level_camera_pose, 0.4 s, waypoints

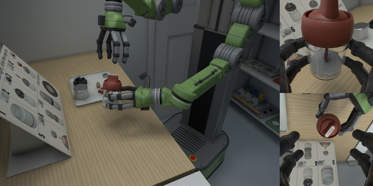R -102 317 671, -8 94 -33, 61 -22 -77, 85, tips 18 -51 147, 18 50 147, -18 50 147, -18 -50 147. L -106 455 620, -97 14 19, 22 30 93, 56, tips 19 36 146, 18 -36 146, -18 -36 146, -18 37 146. Base. Camera 571, -1 58 82, 100 1 0
R475579418492594467561478423085t500500500i500500500m500500500r500500500 L474614405403514519522530593056t500500500i500500500m500500500r500500500 B500500500

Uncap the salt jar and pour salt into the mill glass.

R474579418492594467561478423085 L473611407403513518522534592042t500468490i500547481m500547481r500453481
